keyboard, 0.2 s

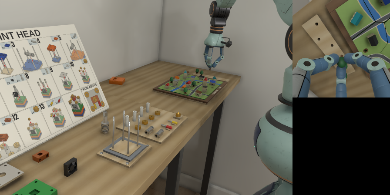R 332 302 1271, 0 100 0, -100 0 0, 12, tips 0 -13 146, 12 7 146, -12 7 147. Base. Camera 380, 2 36 93, 100 -7 0

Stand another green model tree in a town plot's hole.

> a7 r2 s51 x12
